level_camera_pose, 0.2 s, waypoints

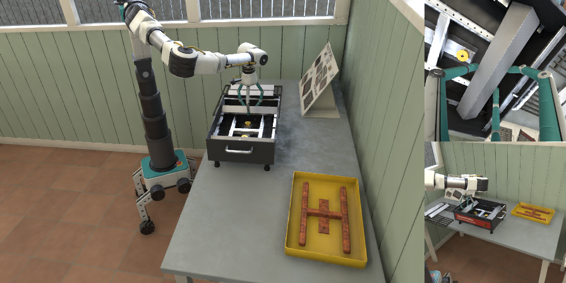R 121 788 1404, 2 100 8, 21 -8 97, 66, tips 0 -48 199, 30 19 199, -29 19 199. Base. Camera 908, -5 57 82, 100 9 0
R530697601502600508521492597066t500500500i500500500m500500500 B500500500

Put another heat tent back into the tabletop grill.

R530697601502600510521490597052t500502500i500498500m500498500
